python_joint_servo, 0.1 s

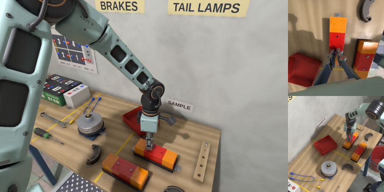R joints -38 38 -34 113 33 39 -139, 468 86 76, 0 0 -100, -84 -54 0, 8. Torso joints 388. Camera 135 -193 608, 61 57 -55, 68 -73 -1
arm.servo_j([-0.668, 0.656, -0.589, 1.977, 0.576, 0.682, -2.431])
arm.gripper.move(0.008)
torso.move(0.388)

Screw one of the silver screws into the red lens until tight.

arm.servo_j([-0.766, 0.702, -0.714, 1.981, 0.703, 0.722, -2.006])
arm.gripper.move(0.000)
